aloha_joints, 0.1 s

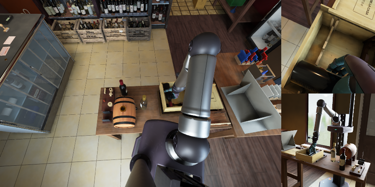R joints -6 64 -3 108 -18 -5 106, 481 55 69, 10 59 -80, 22 -80 -56, 48, tips 14 16 124, 21 80 126, 4 79 125, -12 79 122, -28 79 109. Torso joints 926. Base. Camera 3 170 940, 42 11 -90, 25 -97 0
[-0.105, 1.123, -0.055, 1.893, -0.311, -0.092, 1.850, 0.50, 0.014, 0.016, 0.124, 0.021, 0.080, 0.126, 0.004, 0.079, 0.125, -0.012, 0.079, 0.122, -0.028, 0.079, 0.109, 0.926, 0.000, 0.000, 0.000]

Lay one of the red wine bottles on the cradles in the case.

[-0.119, 1.199, -0.086, 1.898, -0.306, -0.246, 1.861, 0.35, 0.014, 0.056, 0.111, 0.020, 0.056, 0.120, 0.005, 0.067, 0.122, -0.012, 0.074, 0.121, -0.027, 0.075, 0.109, 0.927, 0.000, 0.000, 0.000]
